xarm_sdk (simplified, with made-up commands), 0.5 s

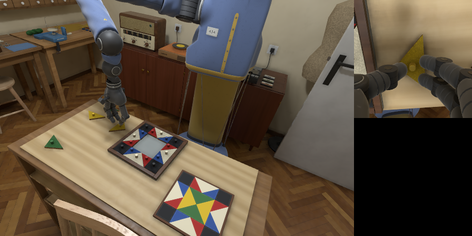R 681 -317 64, 0 0 -100, -24 -97 0, 16, tips 0 -20 176, 15 19 178, -15 19 178. Base. Camera 1279 177 663, -76 -25 -60, -38 92 9
arm.set_servo_cartesian([680.6, -317.4, 64.4, -179.9, 0.2, -13.9])
arm.set_gripper_position(91)
arm.move_thumb(0.0, -20.0, 176.5)
arm.move_index(15.2, 18.7, 178.1)
arm.move_middle(-15.2, 19.0, 178.5)
base.move(0.0, 0.0, 0.0)

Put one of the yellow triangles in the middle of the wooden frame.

arm.set_servo_cartesian([680.1, -316.9, 41.3, -179.9, 0.2, -14.0])
arm.set_gripper_position(38)
arm.move_thumb(0.0, -15.0, 176.5)
arm.move_index(15.2, 13.7, 178.1)
arm.move_middle(-15.2, 13.0, 178.5)
